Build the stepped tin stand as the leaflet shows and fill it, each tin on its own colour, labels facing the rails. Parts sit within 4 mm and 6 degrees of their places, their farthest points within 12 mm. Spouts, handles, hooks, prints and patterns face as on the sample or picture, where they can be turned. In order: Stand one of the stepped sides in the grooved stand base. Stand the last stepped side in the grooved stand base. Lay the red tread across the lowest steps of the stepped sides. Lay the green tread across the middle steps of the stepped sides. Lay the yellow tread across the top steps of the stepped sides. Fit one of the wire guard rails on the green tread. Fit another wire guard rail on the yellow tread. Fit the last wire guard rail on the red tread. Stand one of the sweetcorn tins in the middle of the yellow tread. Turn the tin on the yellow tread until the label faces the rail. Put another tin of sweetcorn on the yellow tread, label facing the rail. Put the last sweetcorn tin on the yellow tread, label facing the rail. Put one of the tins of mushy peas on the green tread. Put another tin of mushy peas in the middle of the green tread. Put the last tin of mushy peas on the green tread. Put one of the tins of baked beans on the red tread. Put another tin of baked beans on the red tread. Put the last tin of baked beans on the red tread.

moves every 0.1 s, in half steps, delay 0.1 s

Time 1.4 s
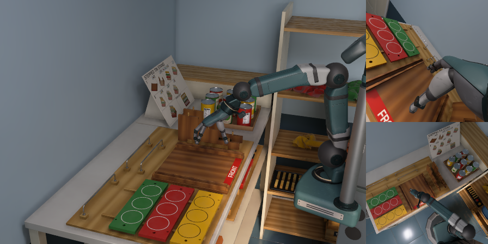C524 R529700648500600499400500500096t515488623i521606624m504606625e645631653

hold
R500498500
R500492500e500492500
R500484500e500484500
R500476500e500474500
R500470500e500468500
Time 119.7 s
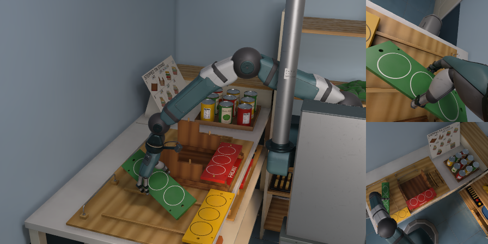C524 R478713594528585544433550445091t516495624i521602625m504602626e549599582

R520494504502466484500
R520494504502464484500
R518492503501464483500
R518492503500464485500
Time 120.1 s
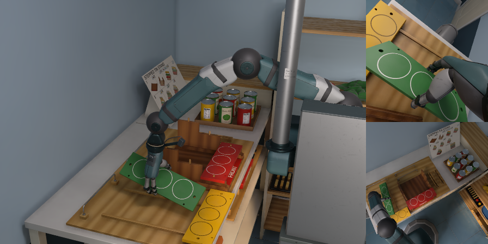C524 R482712595525581553456558431091t515495624i521602625m504602626e549600582

R521492502500466485500
R521492502498464484500
R520492504497464486500
R520492504495466485500
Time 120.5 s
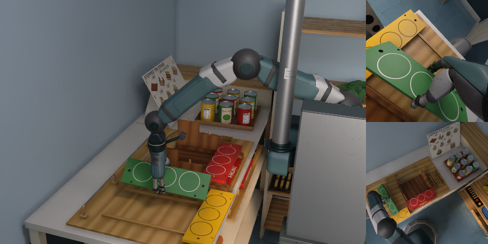C524 R485711596520579558482561423091t515495624i521602625m504602626e548600582

R520492504495466485500
R520492504494464484500
R520492504493464486500
R519490506493466486500
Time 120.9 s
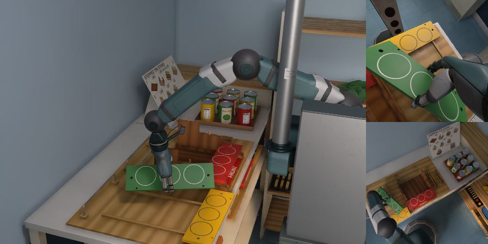C524 R489709597513580559510558419091t515495624i521602625m504602626e548600582

R519490506491466485500
R520492504491466485500
R520492504489466485500
R520490504488466486500
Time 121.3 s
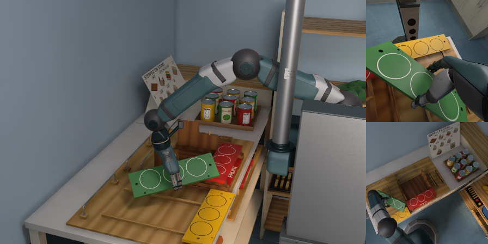C524 R493708598506583556536550421091t515495624i521602625m504602626e548600583

R519490506486466486500
R519490506486468486500
R519492506484468487500
R519492506484468487500t503529501m499490500
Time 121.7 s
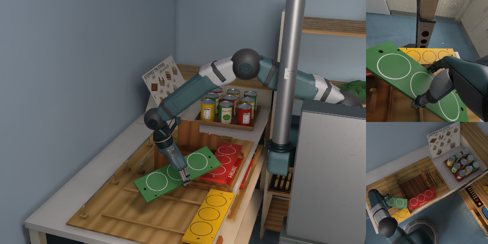C524 R497706599502588548559538428091t515495624i521602625m504602626e549600584

R519490506484470487500
R517490505481470488500
R517492505481470488500
R517492505481472488500
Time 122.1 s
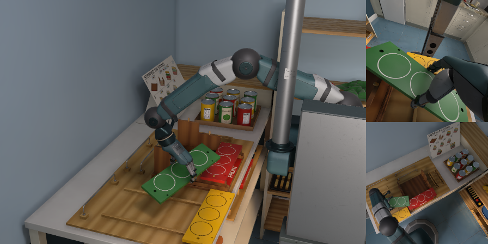C524 R501705600500593536577523440091t516495624i521601625m504602625e549601585

R517492507480474490500
R515492506480474490500
R515492506480476490500
R515492506480478492500t500529501
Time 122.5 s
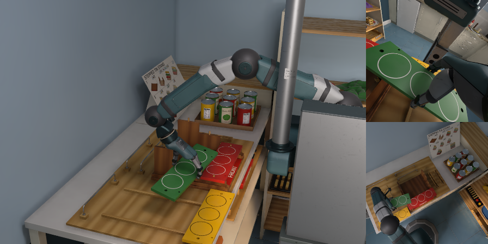C524 R504704601502597522589509454091t516495624i521601625m504602625e549602587

R513494505483480493500
R509494504485484494500
R506496500
hold
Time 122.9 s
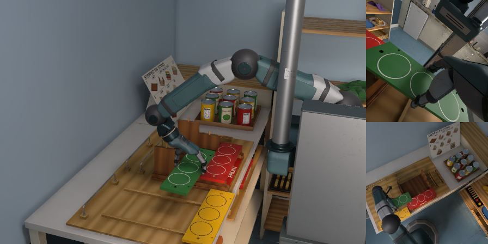C524 R506703602505599511594499466091t516495624i521601625m504602625e549602589

hold
R500498500500500500500
B501500500
B507500500
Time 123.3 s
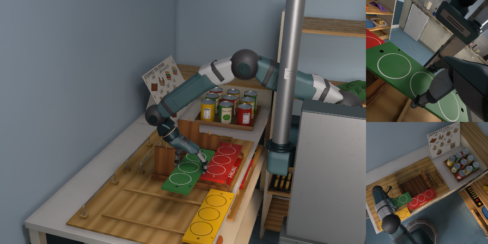C524 R506703602505599511594499466091t516495624i521601625m504602625e549602589

B519500500
B533500500
R504498506 B545500500
B554500500
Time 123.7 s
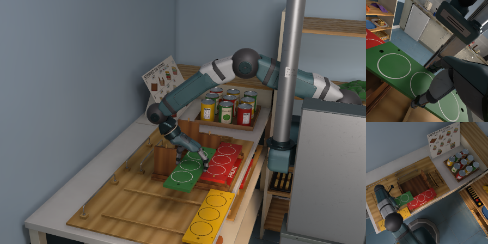C524 R509703611505599511594499466091t516495624i521601625m504602625e553602600

B561500500
B564500500
B564500500
Rt499529501m500490501 B561500500
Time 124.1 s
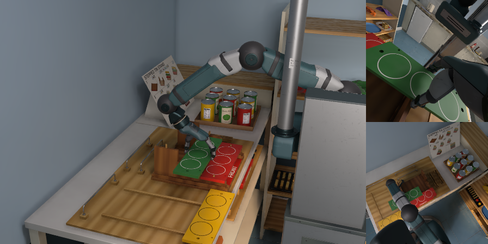C524 R518703635505599511594499466091t516495624i521601625m504602625e561602625

B556500500
B547500500
B535500500
B522500500
